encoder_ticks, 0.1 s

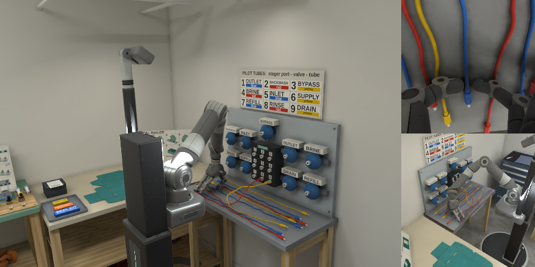R joints -12 47 29 98 -40 49 -134, 523 324 3, -4 4 -100, -99 10 4, 14, tips 0 -19 157, 30 125 157, 0 18 160, -30 122 159. Torso joints 721. Base. Camera -611 -1155 810, 56 80 -23, 81 -58 -4
1912,2583,2375,3168,1597,2610,521,14,0,-19,157,30,125,157,0,18,160,-30,122,159,721,0,0,2048

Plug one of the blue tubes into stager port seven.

1912,2584,2376,3169,1598,2610,522,5,0,-16,158,30,125,157,0,13,160,-30,124,157,721,0,0,2048
